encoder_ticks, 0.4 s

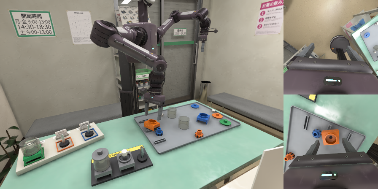R joints 57 95 -90 124 -68 -24 47, 256 -433 80, -6 -19 -98, -94 34 -1, 78. L joints 145 42 -137 100 -80 36 134, 484 285 376, 0 0 -100, 0 -100 0, 110. Torso joints 846. Base. Camera 465 -1060 452, -37 86 -35, 93 38 -5
2695,3129,1021,3458,1272,1772,2588,78,3694,2531,494,3184,1141,2455,3578,110,846,0,0,2048

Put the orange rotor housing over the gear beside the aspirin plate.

2693,3122,1019,3452,1276,1770,2587,78,3692,2530,494,3182,1142,2455,3577,110,846,0,0,2048
